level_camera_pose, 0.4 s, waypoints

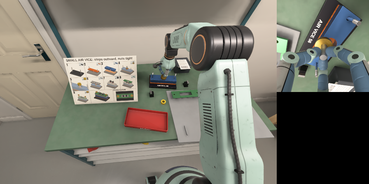R 178 574 605, 1 99 11, 7 -12 99, 11, tips 0 -12 147, 12 7 146, -11 7 147. Base. Head -5 52. Camera 700, 0 79 62, 100 0 0
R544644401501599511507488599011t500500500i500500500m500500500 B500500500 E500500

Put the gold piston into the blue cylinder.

R546642407501599516507484598000t500510495i490493494m512491493
